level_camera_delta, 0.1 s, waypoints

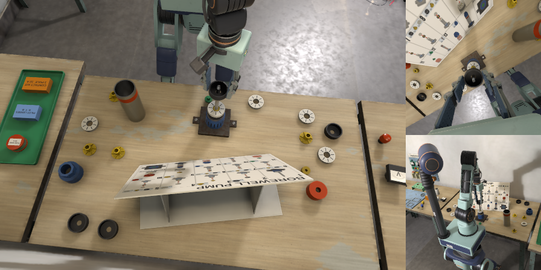R 47 573 385, 0 100 1, -92 0 40, 51. Base. Camera 784, 1 92 40, 100 -1 0

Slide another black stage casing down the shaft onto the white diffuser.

R499523500500500500496 B500499500
